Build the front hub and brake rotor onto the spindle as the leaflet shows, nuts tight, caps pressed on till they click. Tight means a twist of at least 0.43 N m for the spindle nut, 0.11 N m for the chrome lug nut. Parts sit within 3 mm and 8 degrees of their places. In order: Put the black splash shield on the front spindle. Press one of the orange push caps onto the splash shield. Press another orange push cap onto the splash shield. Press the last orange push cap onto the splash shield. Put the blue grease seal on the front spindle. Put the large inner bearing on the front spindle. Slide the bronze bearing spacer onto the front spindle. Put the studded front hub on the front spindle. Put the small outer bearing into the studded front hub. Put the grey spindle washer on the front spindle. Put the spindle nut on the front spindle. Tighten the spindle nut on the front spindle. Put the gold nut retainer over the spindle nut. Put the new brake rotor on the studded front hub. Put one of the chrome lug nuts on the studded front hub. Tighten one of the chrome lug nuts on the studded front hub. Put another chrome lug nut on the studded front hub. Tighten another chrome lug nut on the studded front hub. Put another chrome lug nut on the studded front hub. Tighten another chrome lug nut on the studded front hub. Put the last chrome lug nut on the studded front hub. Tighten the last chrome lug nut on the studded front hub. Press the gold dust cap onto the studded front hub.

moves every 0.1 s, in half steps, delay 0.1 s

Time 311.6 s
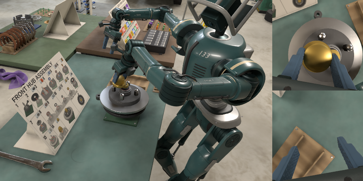C535 R465663585473594479440500580072e549618625 L489653495472590532575500566047e533605408

L518520525500508498500
L505522508
hold
hold
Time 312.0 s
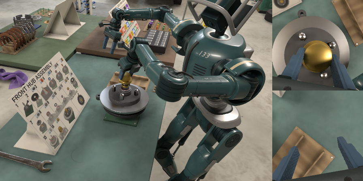C535 R465663584473594479440500580072e549618625 L494655502475591534580500560047e531606412

hold
hold
L501504492
L501508488
L499508490
